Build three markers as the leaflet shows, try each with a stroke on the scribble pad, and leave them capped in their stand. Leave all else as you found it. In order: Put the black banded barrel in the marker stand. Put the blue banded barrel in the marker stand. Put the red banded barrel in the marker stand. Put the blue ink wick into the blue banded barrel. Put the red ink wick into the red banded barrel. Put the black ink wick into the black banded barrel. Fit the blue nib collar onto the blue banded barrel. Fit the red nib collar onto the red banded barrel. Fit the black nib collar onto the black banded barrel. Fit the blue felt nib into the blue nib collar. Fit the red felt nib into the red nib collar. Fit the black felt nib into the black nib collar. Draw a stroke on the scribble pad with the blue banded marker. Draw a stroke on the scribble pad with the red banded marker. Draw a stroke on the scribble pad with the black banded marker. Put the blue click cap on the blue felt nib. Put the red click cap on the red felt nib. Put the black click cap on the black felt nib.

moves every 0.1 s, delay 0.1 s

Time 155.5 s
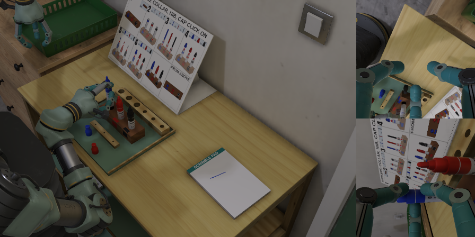C547 R439735501555517582456589510022t500480645i515508645m482510646e438751396 L379715538500600500481500598039t500528647i524486646m476486647e311669525

R500510498
hold
R499502498
hold
hold
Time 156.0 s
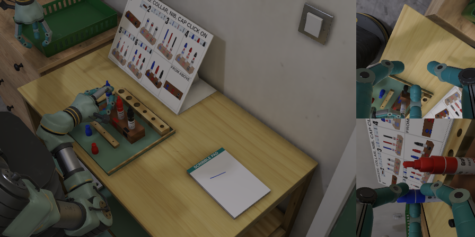C547 R439739501555517582456589510022t500480645i515508645m482510646e438752394 L379715538500600500481500598039t500528647i524486646m476486647e311669525

hold
R500505498e504498500
R500510498
R500515498501500500500
R500514497t499504499i498501500m508493496
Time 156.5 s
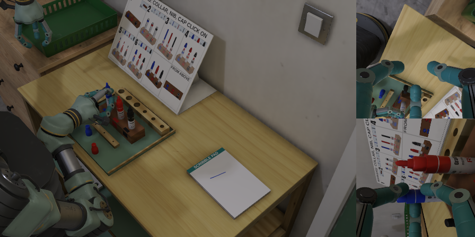C547 R439742501555517582456589511022t500480645i515508645m482510646e438752393 L379715538500600500481500598039t500528647i524486646m476486647e311669525

R500510497t500501500i499500500m503497499
Rt500499500i501500500m499500500
Rt500498500i502501500m498501500
R500498499t500497500i503502500m498501500
Rt500496500i504503500m498502500
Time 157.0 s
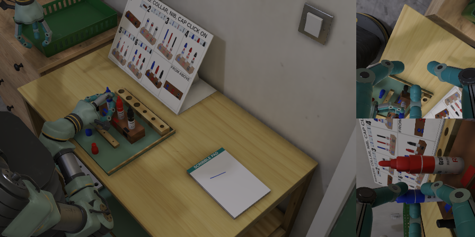C547 R439745500555517582456589511026t500478645i516509646m479511646e438753392 L379715538500600500481500598039t500528647i524486646m476486647e311669525

Ri503502500
Ri505503500m498501499
Rt500498501i505503501m498501500
hold
Rt500498501
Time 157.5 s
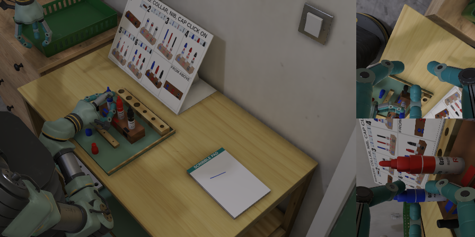C547 R439745500555517582456589511036t500474646i522513646m477513646e438753392 L379715538500600500481500598039t500528647i524486646m476486647e311669525

Rm499501500
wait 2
R497494494
R493490488
R491483480e499503494
R493480475501500500500e502503491
R506483470504501502500e512503482
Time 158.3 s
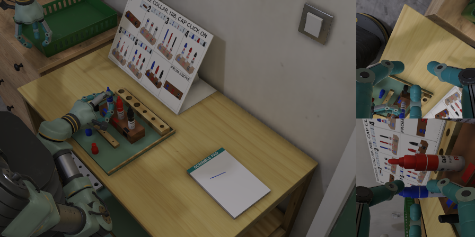C547 R437741496555517582456589511039t500473646i523513646m476514646e438754390 L379715538500600500481500598039t500528647i524486646m476486647e311669525

R520490468506501503500
R525495472507501503500
R521497479505501502500
R512498488503501501500
R505499494
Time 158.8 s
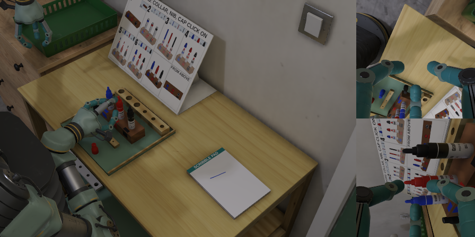C547 R444738485555513582453586518039t500473646i523513646m476514646e444755380 L379715538500600500481500598039t500528647i524486646m476486647e311669525

R501499498501500500500
hold
hold
R503505502
R506511507
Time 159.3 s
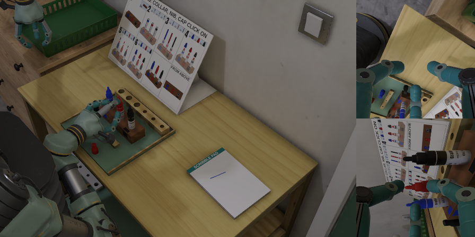C547 R445738484555512582453586519039t500473646i523513646m476514646e446755378 L379715538500600500481500598039t500528647i524486646m476486647e311669525

R508516510
R508515511
R507513510
R506509509
R504504505
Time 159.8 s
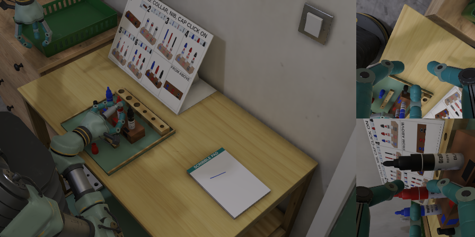C547 R448744489555512582453586519039t500473646i523513646m476514646e447754379 L379715538500600500481500598039t500528647i524486646m476486647e311669525

hold
hold
Rt500504500i497498500m503498500
Ri496498500m504498500
Rt500505500i496498500
Rt500504500i496498500m504498500
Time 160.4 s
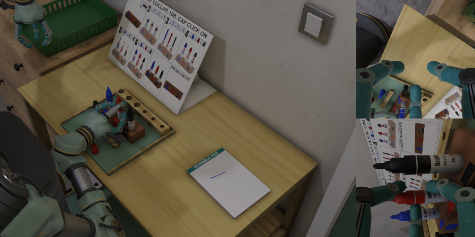C547 R449746490555512583453586519034t500475646i521512647m478513646e447753380 L379715538500600500481500598039t500528647i524486646m476486647e311669525

Rt500504500i496498500m504498500
Rm504498500
Rt500502499i497498498m503498498
Rt500505497i493496496m507496496
Rt500508496i490495495m511493494
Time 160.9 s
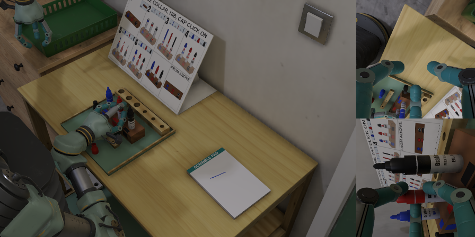C547 R449746490555512582453586519026t500479646i517510646m480511647e447753380 L379715538500600500481500598039t500528647i524486646m476486647e311669525

hold
Ri494498497
Ri495500498
Ri495500499m510492495
hold
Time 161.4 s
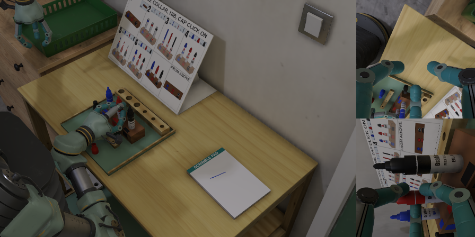C547 R449746490555512582453586519022t500481645i514507644m481511646e447753380 L379715538500600500481500598039t500528647i524486646m476486647e311669525

hold
hold
R500499499
R500500499i495501499m510492495
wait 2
R500490499
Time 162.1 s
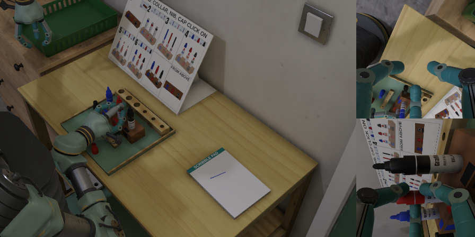C547 R449746490555512582453586519022t500481645i514507645m480511646e447753380 L379715538500600500481500598039t500528647i524486646m476486647e311669525

R500478499
R500460499i495502498m510491494
R499447499
R500438499e502489526
R501435498e502487530
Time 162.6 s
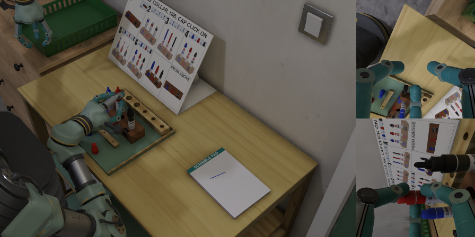C547 R449732490555512583453586519022t500481645i514509645m480510646e447752384 L379715538500600500481500598039t500528647i524486646m476486647e311669525

R509439493
R518448488499500497500
R527468483492498484500t499506498i497500499m510492495
R533488480485496470500
R541508475481494460500
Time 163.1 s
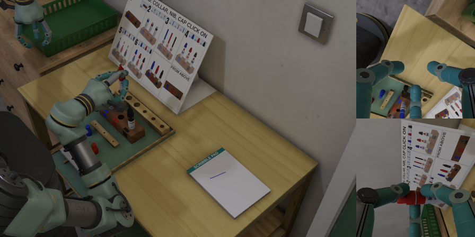C547 R455710487555511583462591513022t500481645i514509645m480510646e452746392 L379715538500600500481500598039t500528647i524486646m476486647e311669525

R548518472480493458500
R552524469480493459500
R553525468480494459500
R553525468480494460500
R553525468480494460500
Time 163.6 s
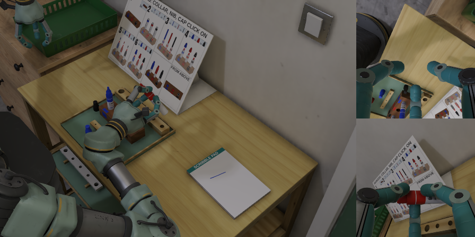C547 R477719474551502586525595482022t500481645i514509645m480510646e481729367 L379715538500600500481500598039t500528647i524486646m476486647e311669524

R553524469480494460500t499506497i498499499
R553525468480494460500
R553524468480493460500e515460463
R553525468480493460500t499506497i498500499m511492494
R553524469480494460500
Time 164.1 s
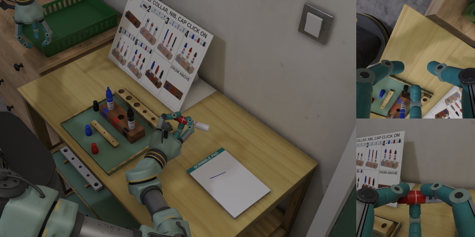C547 R501731461543500590576553463022t500481645i514509645m480510646e493710345 L379715538500600500481500598039t500528647i524486646m476486647e311669524

R553524469480494460500
R553524469480494460500
R552524469479494459500
R548522471479494458500e504486499
R544520474479494458500
